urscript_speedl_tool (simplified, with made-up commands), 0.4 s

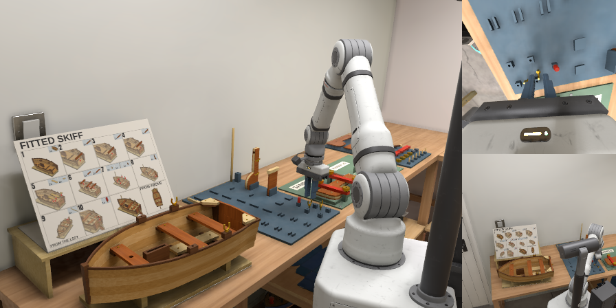R 310 631 1526, 0 100 0, -66 0 76, 17. Camera 698, 1 30 95, 100 -4 0

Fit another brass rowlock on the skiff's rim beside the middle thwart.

speedl(in_tool([0.002, -0.003, 0.058, 0.00, 0.00, 0.02]), a=5)
rq_move(216)
